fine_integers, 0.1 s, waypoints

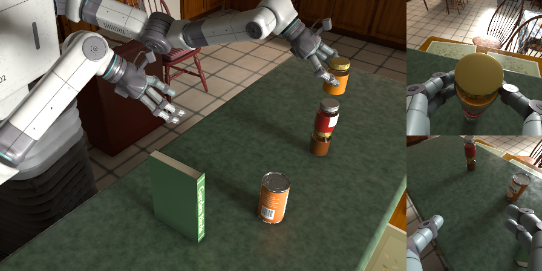R 578 -1 237, 64 42 -64, 55 -84 0, 91, tips 0 -55 146, 12 53 147, -12 53 147. L 932 251 257, 80 -8 -59, -9 -100 0, 49, tips 0 37 145, 12 -28 146, -12 -30 146. Camera 913 -660 709, -29 74 -61, 93 36 0
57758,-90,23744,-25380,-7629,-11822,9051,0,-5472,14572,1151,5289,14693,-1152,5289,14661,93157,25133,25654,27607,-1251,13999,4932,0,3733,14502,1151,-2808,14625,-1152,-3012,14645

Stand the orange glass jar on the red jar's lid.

57769,13,23824,-25425,-7540,-11845,9238,0,-5545,14576,1151,5325,14690,-1152,5325,14658,93148,25167,23154,27637,-1202,14010,3581,0,469,13526,1152,-388,13841,-1151,-379,13841
